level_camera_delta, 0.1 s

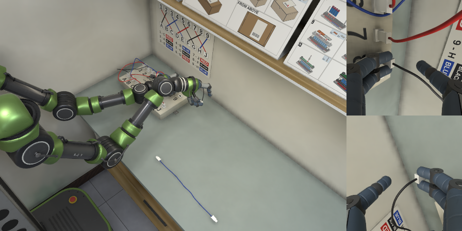R 137 1017 978, 57 79 20, -74 61 -28, 40, tips 0 -29 146, 12 28 146, -12 28 146. L 14 1121 1170, 60 62 52, 45 -79 42, 37, tips 0 28 146, 12 -26 146, -12 -26 146. Base. Camera 1218, 0 76 65, 100 0 0

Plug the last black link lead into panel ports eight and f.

R500500500500500500501t500500500i500500500m500499500 L499505500500500500501i500499501m500500500 B500500500
